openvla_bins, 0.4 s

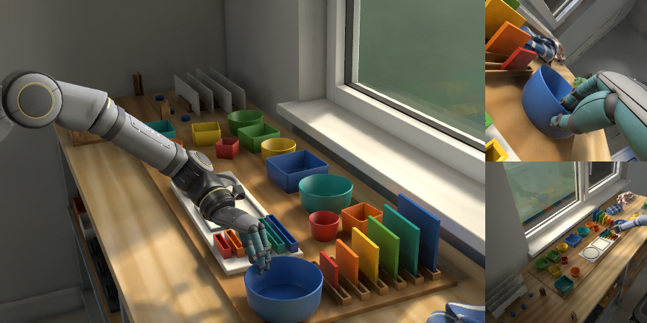R 30 177 1093, 31 95 1, 51 -16 -85, 1, tips 13 31 105, 18 46 105, 3 45 106. Base. Camera 651, -4 -92 -39

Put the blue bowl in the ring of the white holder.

115 86 139 127 110 120 0 129 140 122 127 119 125 128 126 125 128 128 128
